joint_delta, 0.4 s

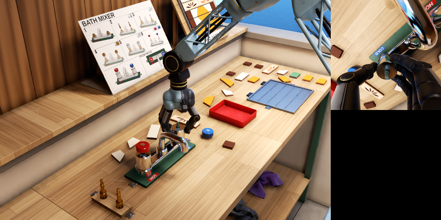R joints 25 44 18 95 -17 44 -43, 753 -162 88, 0 0 -100, 73 69 0, 45, tips 0 -33 175, 30 21 176, 0 36 179, -30 23 176. Torso joints 574. Camera 110 794 820, 52 -70 -49, -81 -59 -2

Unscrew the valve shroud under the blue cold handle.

R572522609497391523112485t500520494i500500500m500481496r500497500
